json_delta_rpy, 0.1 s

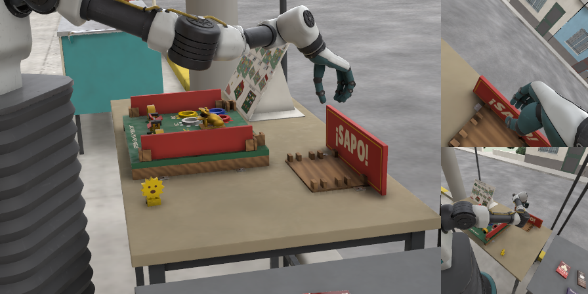R 401 -719 182, 0 1 -100, 66 -75 -1, 26, tips 15 27 125, 21 68 125, 4 67 125, -12 68 122, -27 70 109. Base. Camera -1233 -1016 600, 89 33 -31, 33 -94 -4

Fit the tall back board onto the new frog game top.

{"arm": {"position": {"x": -7.5, "y": -16.8, "z": 0.1}, "rotation": {"roll": -0.1, "pitch": 0.1, "yaw": -2.5}}}
